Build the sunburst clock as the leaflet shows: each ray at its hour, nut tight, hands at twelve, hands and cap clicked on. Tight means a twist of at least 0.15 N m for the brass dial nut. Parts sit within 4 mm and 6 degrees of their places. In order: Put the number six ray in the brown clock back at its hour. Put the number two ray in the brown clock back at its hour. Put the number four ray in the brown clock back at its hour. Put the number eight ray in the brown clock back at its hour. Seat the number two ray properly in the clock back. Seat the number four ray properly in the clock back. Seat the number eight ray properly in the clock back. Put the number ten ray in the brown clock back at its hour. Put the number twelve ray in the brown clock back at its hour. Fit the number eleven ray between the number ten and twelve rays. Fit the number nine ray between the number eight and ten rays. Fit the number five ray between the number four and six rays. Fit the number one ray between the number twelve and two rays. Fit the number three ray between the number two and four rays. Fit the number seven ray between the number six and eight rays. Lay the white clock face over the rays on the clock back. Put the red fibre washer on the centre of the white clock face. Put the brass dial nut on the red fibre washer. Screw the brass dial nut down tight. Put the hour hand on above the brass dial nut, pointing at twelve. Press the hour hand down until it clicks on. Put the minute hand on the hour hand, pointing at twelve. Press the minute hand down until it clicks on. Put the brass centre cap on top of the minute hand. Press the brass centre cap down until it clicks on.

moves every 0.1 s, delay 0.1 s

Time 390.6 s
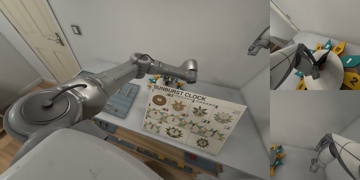C548 R629552357489599509565500576017t516528622i518574624m507547580r489544572e635513247 L566638398500600500579500438005t517464622i518434623m507452568r489454561e504567353 E535548

L498499499500504500500
L498499499500503500500
L499499500500502499500
hold
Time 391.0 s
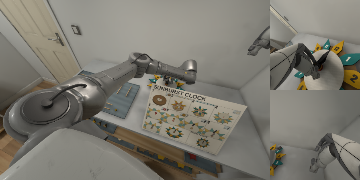C548 R629552357489599509565500576017t516528622i518574624m507547580r489544572e635513247 L566638399500600500575500433005t517464622i518434623m507452568r489454561e502567354 E535548

L498499499
Le505498498
hold
hold
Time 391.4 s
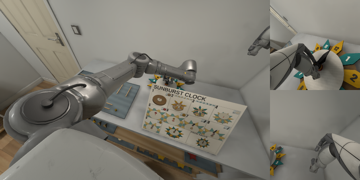C548 R629552357489599509565500576017t516528622i518574624m507547580r489544572e635513247 L566639399500600500574500433005t517464622i518434623m507452568r489454561e502567355 E535548

Lt500494498i501505498r500499500
Lt500498500i500502500
Lt500501500i500499500r500501500
Lr500501500
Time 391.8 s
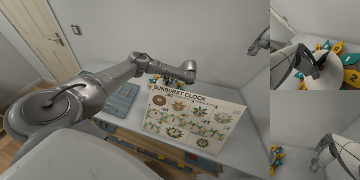C548 R629552357489599509565500576017t516528622i518574624m507547580r489544572e635513247 L566639399500600500574500433005t517464622i518434623m507452568r489454561e502567355 E535548

Lt500501499
Lt500501500i500499500
Lt500503500i500497500
hold
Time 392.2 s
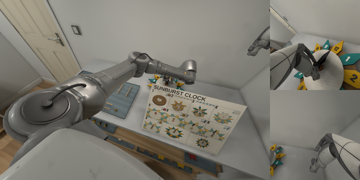C548 R629552357489599509565500576017t516528622i518574624m507547580r489544572e635513247 L566639399500600500574500433008t517466622i518432623m507452568r489455561e502567355 E535548

Lm500500502r500500502
Lt500501500m500501506r500501506
Lt500501500m500502508r501502507
L499498499m500501508r500501506
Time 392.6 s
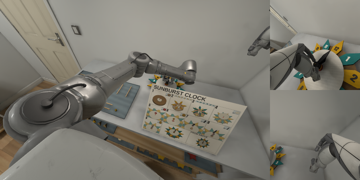C548 R629552357489599509565500576017t516528622i518574624m507547580r489544572e635513247 L566639399500600500574500433012t517468622i518430623m507452571r489455563e502567355 E535548

L499496499m500500505r500500504
L498493499m500499503r500500503
L498492500
L498493500m500500501
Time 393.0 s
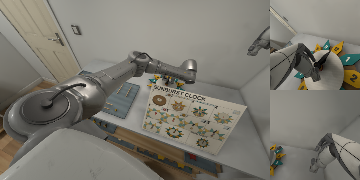C548 R629552357489599509565500576017t516528622i518574624m507547580r489544572e635513247 L566637399500600500574500433012t516469622i518429623m507453579r489456570e501566355 E535548

Lr500500501
L499498499
hold
hold
